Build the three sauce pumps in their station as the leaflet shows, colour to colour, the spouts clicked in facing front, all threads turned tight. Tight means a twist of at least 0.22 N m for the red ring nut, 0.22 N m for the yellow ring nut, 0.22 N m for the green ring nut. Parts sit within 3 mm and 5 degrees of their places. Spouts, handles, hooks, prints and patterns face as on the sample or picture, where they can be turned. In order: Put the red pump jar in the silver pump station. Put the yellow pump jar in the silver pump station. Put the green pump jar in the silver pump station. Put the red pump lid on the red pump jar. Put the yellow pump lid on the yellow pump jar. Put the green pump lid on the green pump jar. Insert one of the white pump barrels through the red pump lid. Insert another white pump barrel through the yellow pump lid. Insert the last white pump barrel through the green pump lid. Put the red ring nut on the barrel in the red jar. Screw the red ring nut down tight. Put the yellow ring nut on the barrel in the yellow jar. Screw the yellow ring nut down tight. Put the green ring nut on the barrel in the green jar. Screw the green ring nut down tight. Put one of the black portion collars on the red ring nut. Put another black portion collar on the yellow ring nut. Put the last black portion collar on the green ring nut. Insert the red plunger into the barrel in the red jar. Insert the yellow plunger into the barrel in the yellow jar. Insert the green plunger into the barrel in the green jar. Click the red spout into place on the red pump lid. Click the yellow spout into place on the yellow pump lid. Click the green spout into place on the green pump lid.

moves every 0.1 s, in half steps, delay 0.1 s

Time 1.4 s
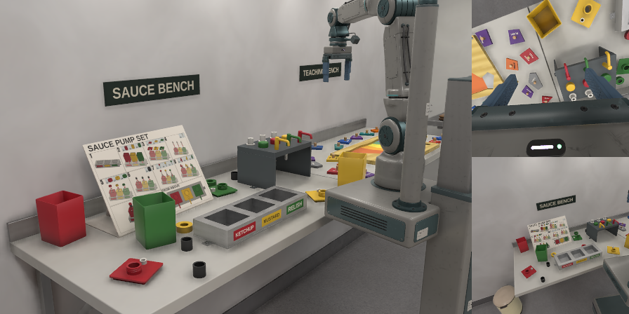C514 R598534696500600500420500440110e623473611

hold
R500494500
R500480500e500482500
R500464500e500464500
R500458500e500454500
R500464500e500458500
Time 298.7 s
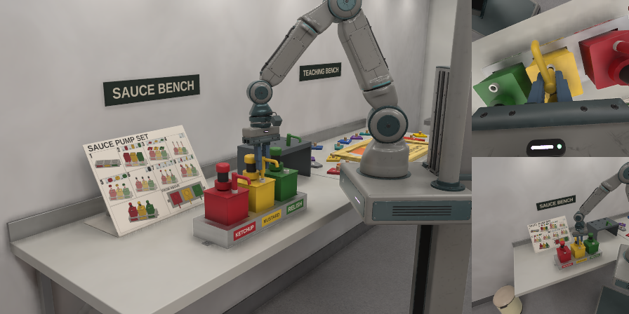C514 R520592590504600493418500443015e579470604

R500514498
R500508500
R500502500
R500500500
hold
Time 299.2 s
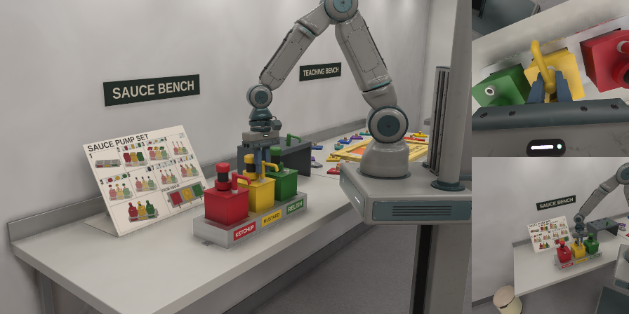C514 R520595590504600493418500443015e577471605

hold
R500506500
R500512500
R500514500
R500514500
R500514500
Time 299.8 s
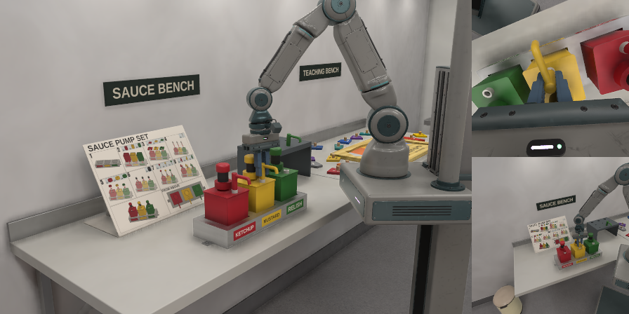C514 R520597589504600493418499443015e575472605

R500520500
R500526500
R500528500
R500522500
R500512500
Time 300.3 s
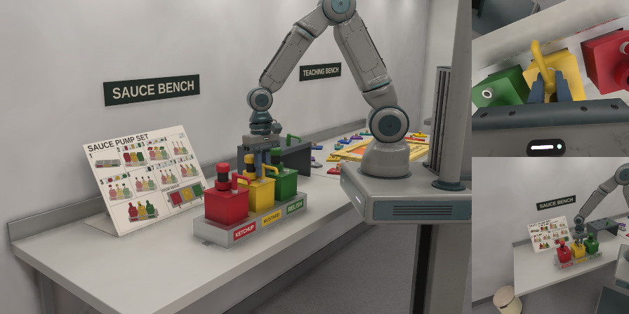C514 R520597589504600494418499443016e574472605

R500502500
R500494500
hold
R500494502
hold
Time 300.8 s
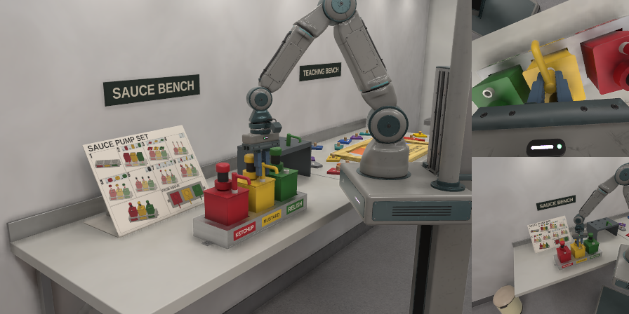C514 R520597589504600493418500443015e575472604

hold
R500502498500502500500
R500506498
R500506498
R502504498500500500524
hold
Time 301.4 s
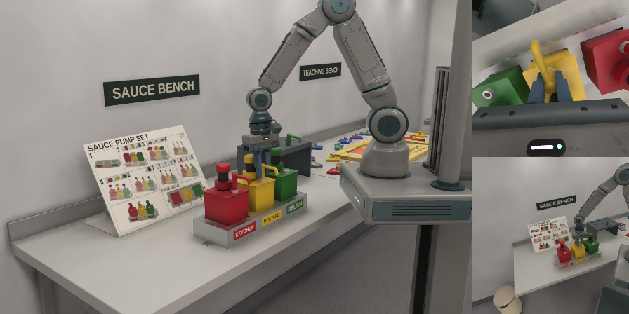C514 R520597589504600494417500444015e575472604

R500502500
hold
R500498500
R500486500
R500470500
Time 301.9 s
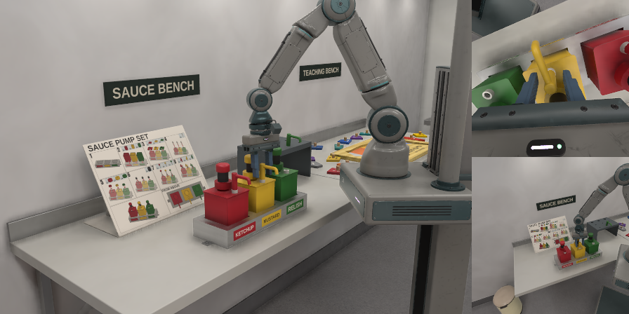C514 R520597589504600493417500444039e575472604

R500450500
R504434504
R514426523
R528426548502500500500
R543446575
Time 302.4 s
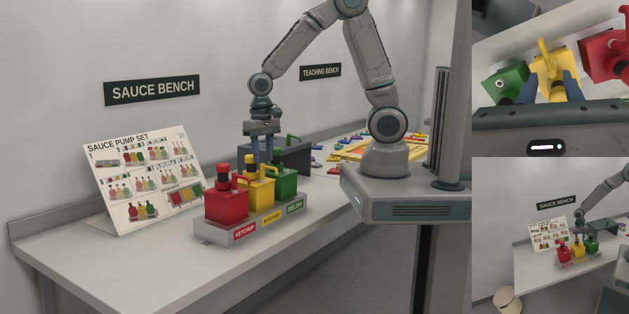C514 R522582592504600493417500444039e589466603

R551472590502500500500
R555492598502500500500
R553498600
R551500602502498500500
R546500604504498500500
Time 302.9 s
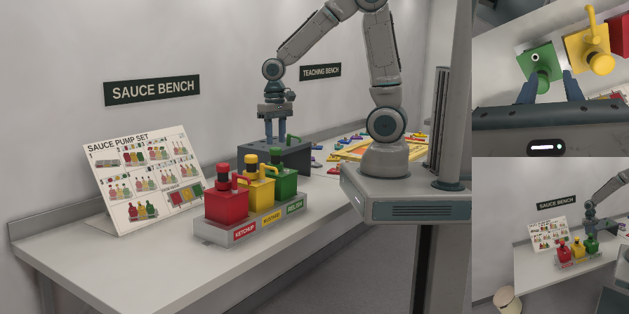C514 R535576616503600495417500444039e602463603

R544500606
R540500607504500502500
R534500609
R530500611
R526500612502500500500
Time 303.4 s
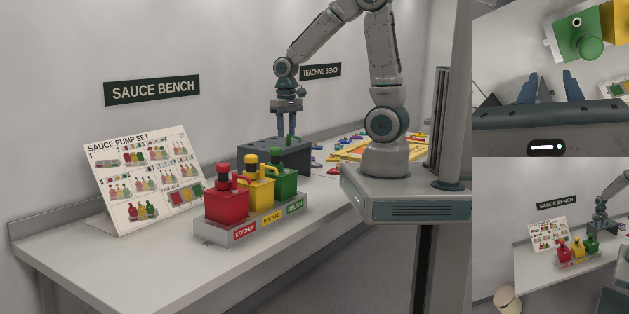C514 R544576641502600497418499443039e603464607

R522502612504500500500
R518500612
R516500613
R513500615502498502500e480518559
R514502611504498502500e483520561
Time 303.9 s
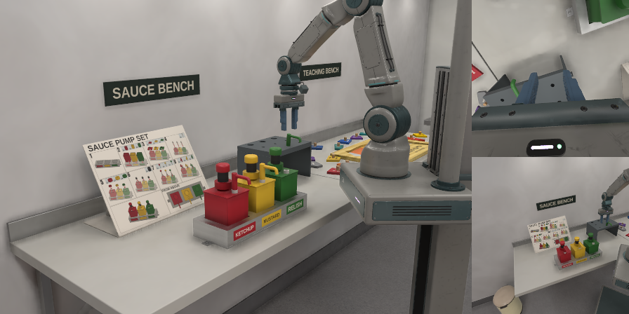C514 R550576670501600498418500443039e597466618

R513506601
R510510587
R505516565
R505518542
R503514518
